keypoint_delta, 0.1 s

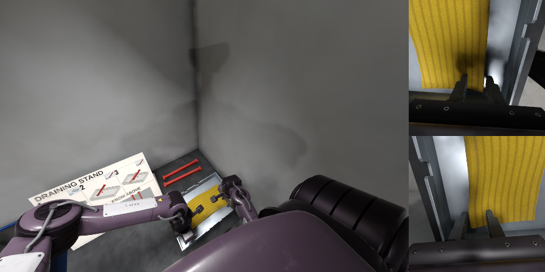R 118 772 268, 0 100 0, -55 1 83, 34. L -86 771 133, 0 100 -1, 55 0 -84, 34. Base. Camera 1644, 0 71 70, 100 0 0

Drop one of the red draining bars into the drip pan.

R501497499499500500499500500 L501497499499501500499500500 B500500500
